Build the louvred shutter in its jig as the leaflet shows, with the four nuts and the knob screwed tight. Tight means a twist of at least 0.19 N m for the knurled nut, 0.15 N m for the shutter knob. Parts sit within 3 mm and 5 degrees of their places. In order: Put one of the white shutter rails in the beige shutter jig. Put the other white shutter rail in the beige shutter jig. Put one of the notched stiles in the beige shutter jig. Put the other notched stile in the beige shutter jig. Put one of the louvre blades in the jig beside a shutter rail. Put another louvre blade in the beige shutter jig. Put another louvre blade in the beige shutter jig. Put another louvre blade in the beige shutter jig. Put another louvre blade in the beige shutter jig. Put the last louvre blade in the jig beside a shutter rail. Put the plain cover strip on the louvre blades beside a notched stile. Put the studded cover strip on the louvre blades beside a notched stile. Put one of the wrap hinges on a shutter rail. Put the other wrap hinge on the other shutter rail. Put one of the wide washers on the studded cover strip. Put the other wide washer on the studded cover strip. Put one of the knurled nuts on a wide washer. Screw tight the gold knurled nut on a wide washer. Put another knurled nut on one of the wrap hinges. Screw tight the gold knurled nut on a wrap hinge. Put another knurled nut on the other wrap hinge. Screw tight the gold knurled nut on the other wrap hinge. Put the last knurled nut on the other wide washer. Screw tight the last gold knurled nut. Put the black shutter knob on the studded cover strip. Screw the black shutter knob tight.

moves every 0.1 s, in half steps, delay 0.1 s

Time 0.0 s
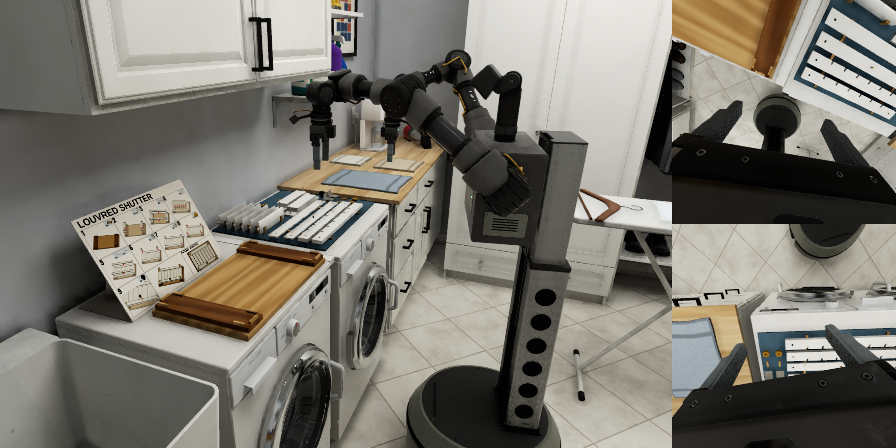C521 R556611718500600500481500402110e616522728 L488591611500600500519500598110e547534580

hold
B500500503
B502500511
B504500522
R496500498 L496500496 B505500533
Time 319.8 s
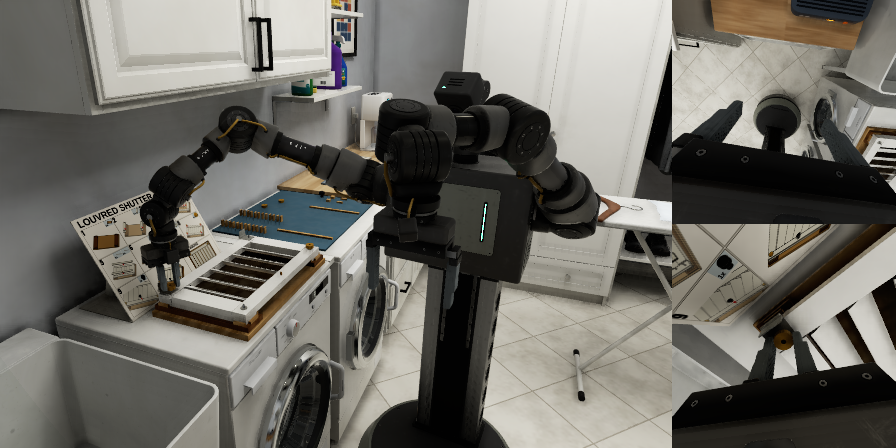C521 R390653522500600500580500559025e434555559 L530591405500600500412500547110e577534452

R500500500500436500500
R502500500500384500500
R504498500500374500500
R504498502500372500500
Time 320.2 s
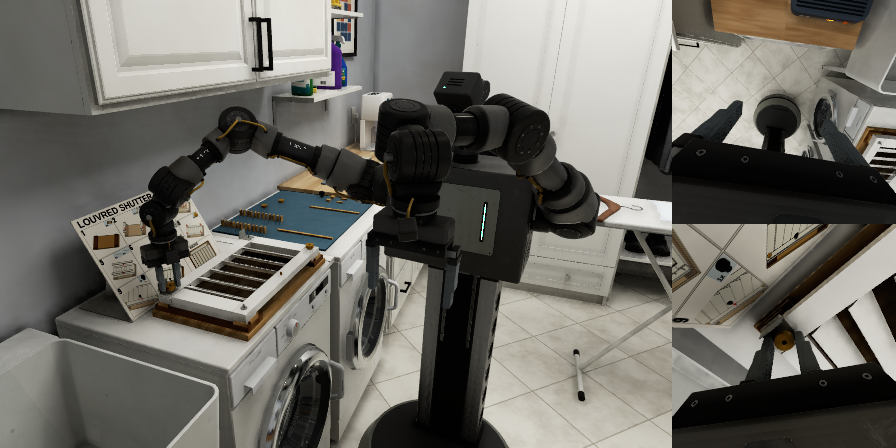C521 R390653522500600500568500574030e435554558 L530591405500600500412500547110e577534452

R502498504500372500500
R500500504500374500500
R500500502500390500487
R502500500500474500500
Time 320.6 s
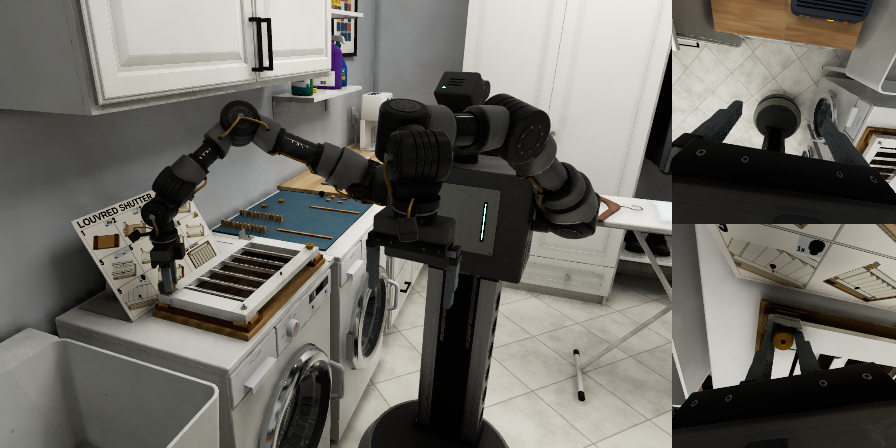C521 R390653523500600500484500599030e437549554 L530591405500600500412500547110e577534452

R500498498500564500500
R500500498498614500500
R500498498498626500500
R498498498500628500500
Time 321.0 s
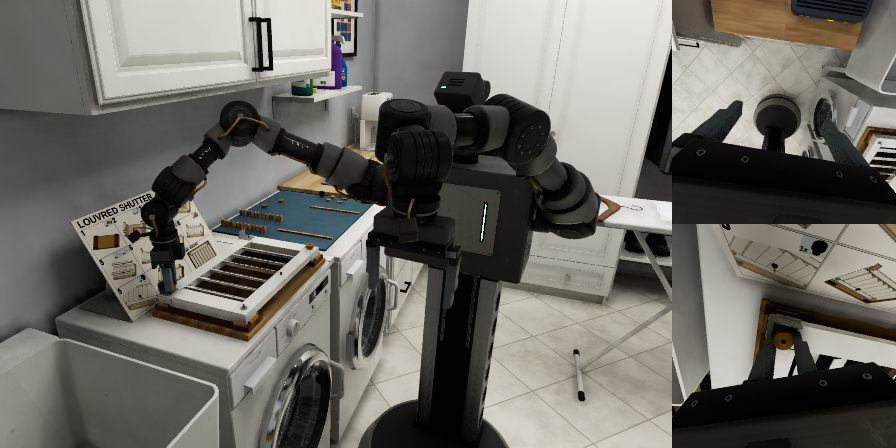C521 R390653523500600500504500600025e436550555 L530591405500600500412500547110e577534452

R498498498500628500500
R498498498500628500500
R498498500500612500515
R500498500500526500505
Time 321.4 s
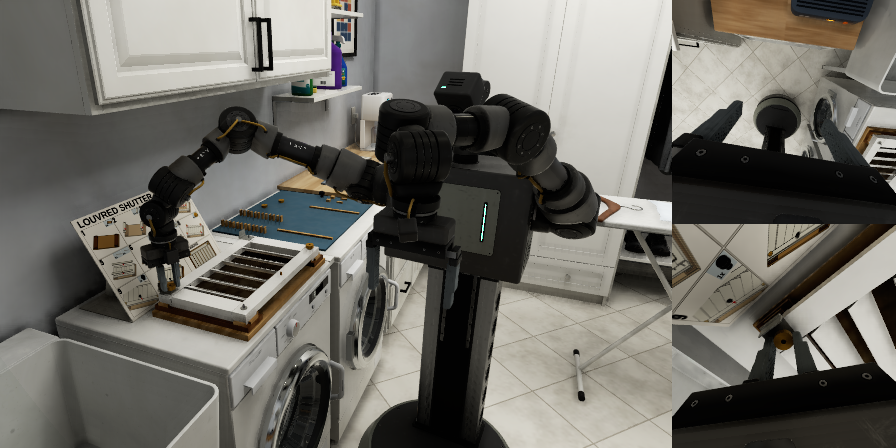C521 R390653522500600500581500559025e434555559 L530591405500600500412500547110e577534452

R500498500500436500500
R502498500500384500500
R504500502500374500500
R504500502498372500500
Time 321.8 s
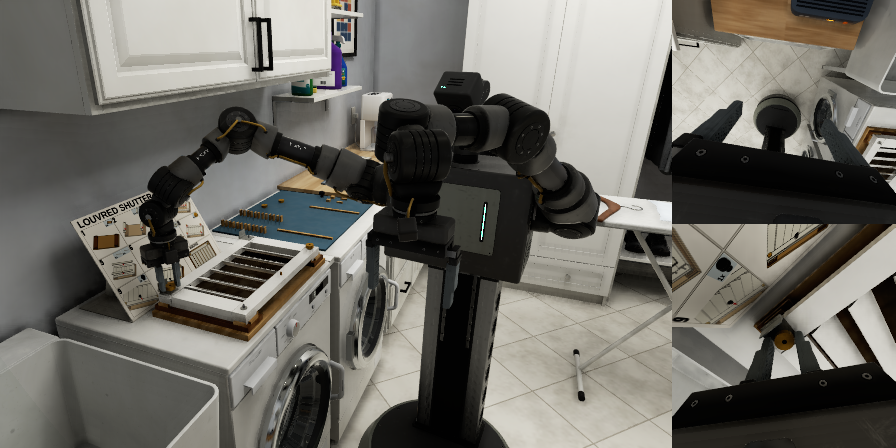C521 R390653522500600500567499574030e435554558 L530591405500600500412500547110e577534452

R502500502498372500500
R500500504500372500500
R500498502500390502487
R502498500500470500500
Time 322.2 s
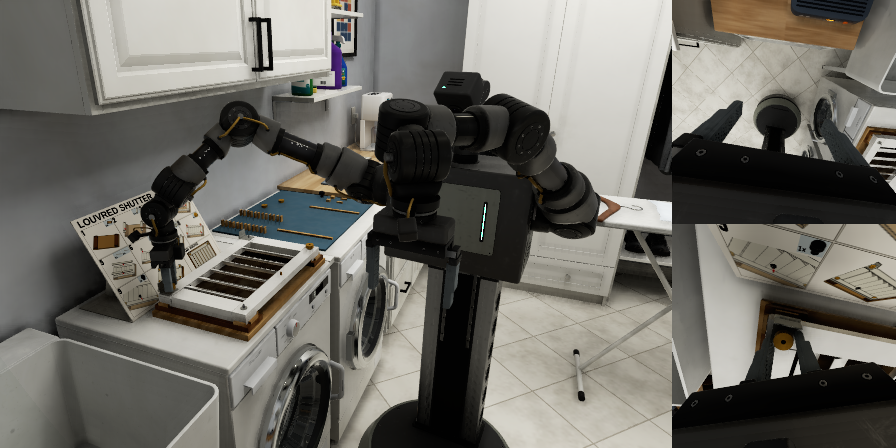C521 R390653523500600500483500599030e437549554 L530591405500600500412500547110e577534452

R502500498500556500500
R500500498500608500500
R500500498500620500500
R500500498500620500500
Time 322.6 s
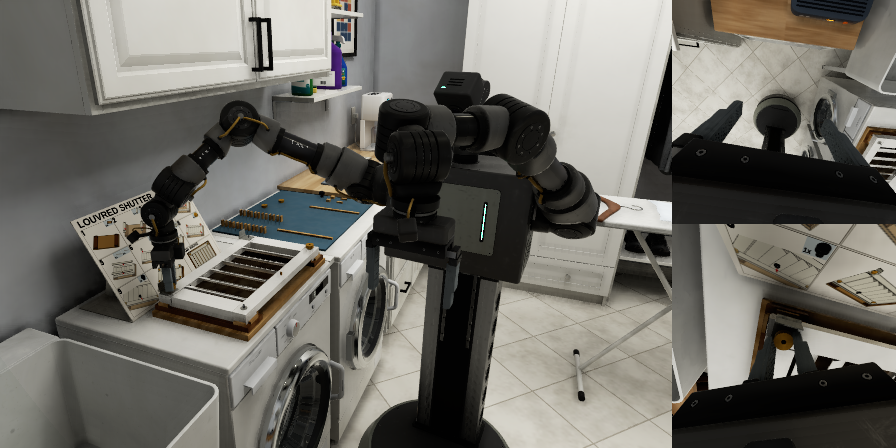C521 R390653523500600500500500600025e436550555 L530591405500600500412500547110e577534452

R500500498500618500490
R498500498500618500500
R498500498500608500500
R498500498500572500500
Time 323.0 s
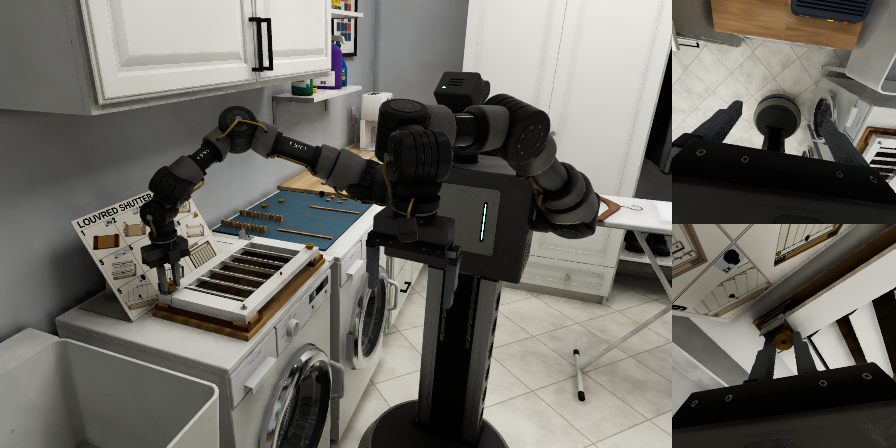C521 R390653523500600500574500567025e434555559 L530591405500600500412500547110e577534452

hold
hold
R500498500500500500500
hold
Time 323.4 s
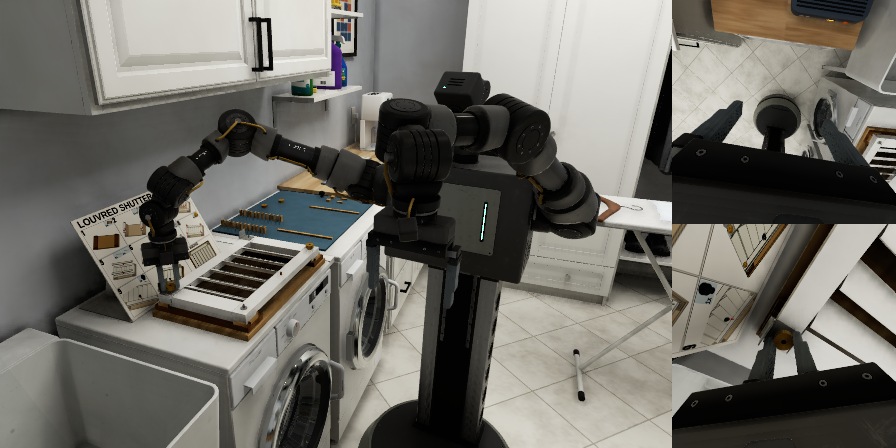C521 R390653522500600500592500540025e433556560 L530591405500600500412500547110e577534452

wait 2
R500500500500454500515
R502500500500408500505
R502500500500382500500
R502500500500382500500
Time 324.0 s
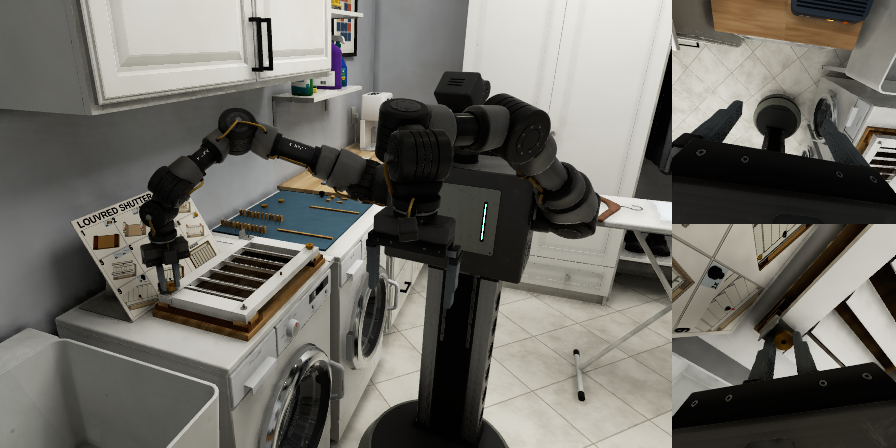C521 R390653522500600500575500566026e434555559 L530591405500600500412500547110e577534452

R502498502500384500500e514472480
R502498504500384500500
R502498504500382500500
R500500502498398500487
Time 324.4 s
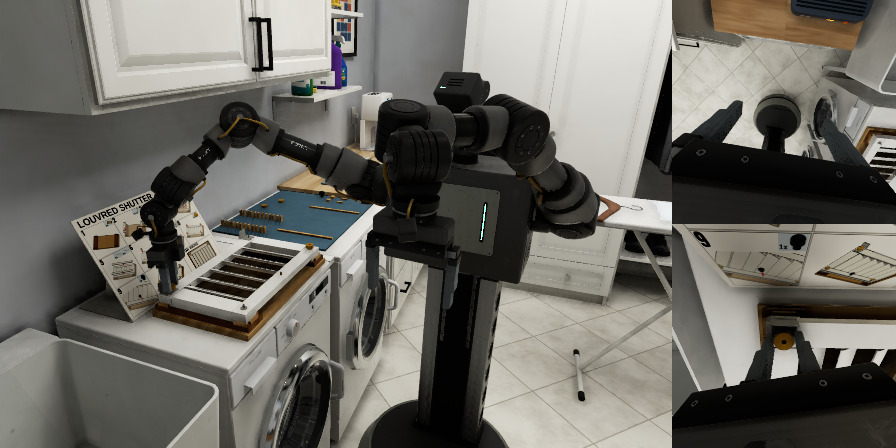C521 R390653523500600500502500600030e437550555 L530591405500600500412500547110e577534452

R500500500498478500500
R500500498500566500500
R500500498500616500500
R500500498500626500500
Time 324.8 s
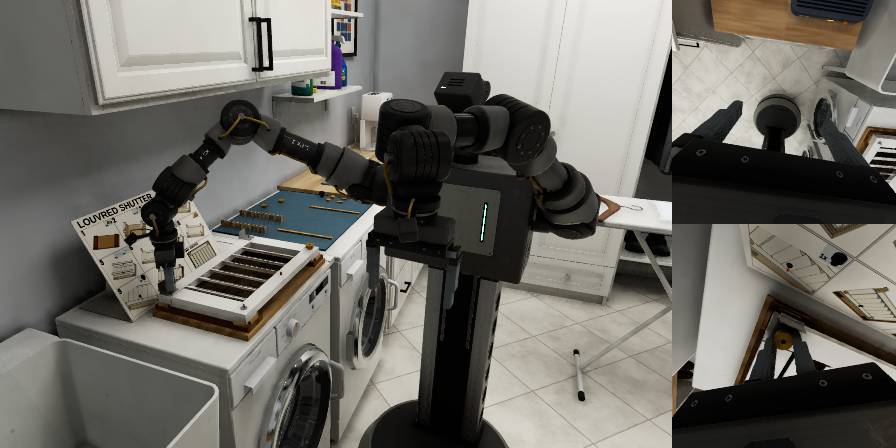C521 R390653523500600500482500598023e437549554 L530591405500600500412500547110e577534452

R500500498500630500500
R498500498500628500500
R498500498500626500500
R498500498500608500514
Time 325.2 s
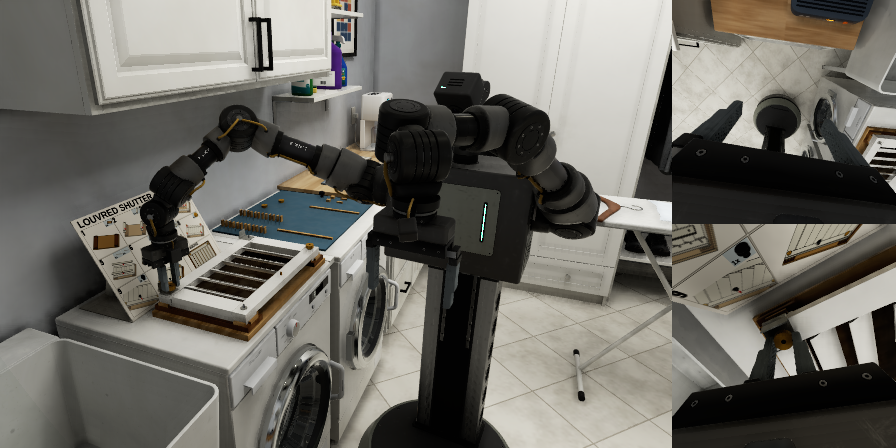C521 R390653523500600500566500575023e435554559 L530591405500600500412500547110e577534452

R500500500500528500507
R500500500500438500500
R502500500500384500500
R504498500500374500500
